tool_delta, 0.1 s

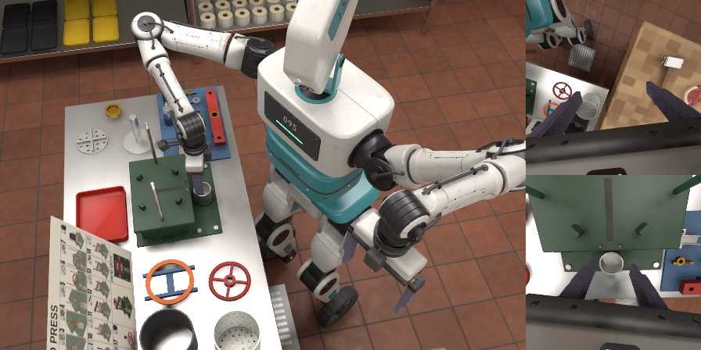R -174 1323 902, 1 100 0, -3 0 100, 66. L 232 971 427, 0 100 0, 64 0 -77, 128. Base. Camera 1409, 1 82 57, 100 -1 0

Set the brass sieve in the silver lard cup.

R514524459500500500510 L500500500 B500500500
